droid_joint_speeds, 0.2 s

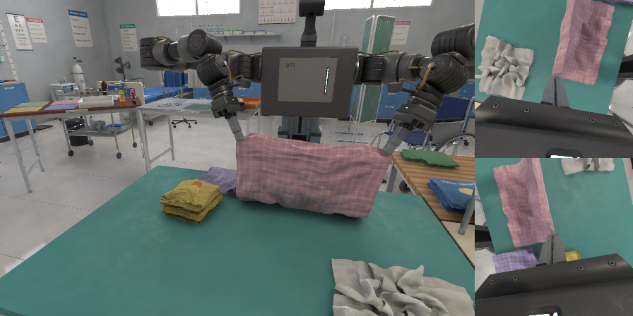R joints 102 49 -89 121 -67 7 81, 499 -197 1042, 20 42 -89, 98 -12 17, 2. L joints 99 47 -85 110 -71 13 63, 530 206 1042, 13 -44 -89, -99 4 -17, 2. Torso joints 725. Base. Camera 1242 -55 1277, -91 -18 -37, -19 98 0

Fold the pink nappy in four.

[-0.18, -0.12, -0.07, -0.39, 0.09, -0.27, -0.37, 0.99, -0.11, -0.23, -0.11, -0.36, 0.06, -0.35, -0.21, 1.00, 0.000, 0.000, 0.000, 0.00]
